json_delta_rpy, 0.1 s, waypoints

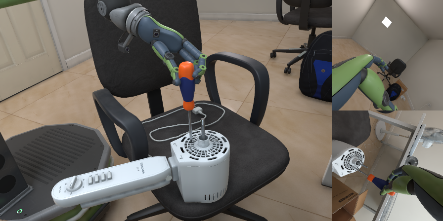R -8 -732 773, -74 -58 -35, 66 -72 -20, 21, tips 28 47 145, 23 88 145, 6 80 147. L 533 -87 1014, 38 -88 -27, -92 -36 -12, 118, tips 15 27 141, 23 -110 144, 6 -110 144. Camera -432 -980 987, 72 47 -52, 50 -86 -10

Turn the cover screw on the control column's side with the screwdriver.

{"right": {"position": {"x": 6.8, "y": 6.8, "z": -6.5}, "rotation": {"roll": 0.0, "pitch": -0.3, "yaw": -17.9}, "grip": 0.06, "thumb": {"thumb_x": 0.3, "thumb_y": 38.6, "thumb_z": -14.1}, "index": {"index_x": -0.6, "index_y": -24.8, "index_z": -3.6}, "middle": {"middle_x": -0.1, "middle_y": -16.6, "middle_z": -4.3}}, "left": {"position": {"x": -0.4, "y": 0.1, "z": -0.8}, "rotation": {"roll": -0.1, "pitch": -0.1, "yaw": 0.0}}}
